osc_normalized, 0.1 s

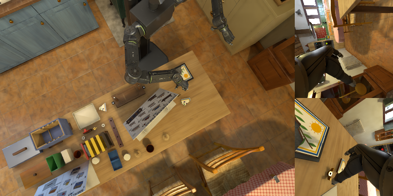R 563 -160 939, 22 -29 -93, 69 72 -6, 55, tips 13 -7 104, 13 85 105, 5 37 62, -9 34 55, -18 32 50. L 547 385 991, 44 63 -64, -82 57 0, 54, tips 12 7 104, 12 -85 105, 5 -36 62, -8 -34 55, -18 -33 50. Base. Camera 597 -561 2203, -13 12 -98, 68 73 0

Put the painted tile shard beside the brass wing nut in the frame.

[0.038, -0.013, -0.011, -0.008, 0.000, -0.115, -0.37, 0.000, 0.000, 0.000, 0.000, 0.000, 0.000, 0.000, 0.000, 0.000, 0.000, 0.000, 0.000, 0.000, 0.000, 0.000, 0.000, 0.000, 0.000, 0.000, 0.000, 0.000, -0.35, 0.000, 0.000, 0.000, 0.000, 0.000, 0.000, 0.000, 0.000, 0.000, 0.000, 0.000, 0.000, 0.000, 0.000, 0.000, 0.000, 0.000, 0.000]
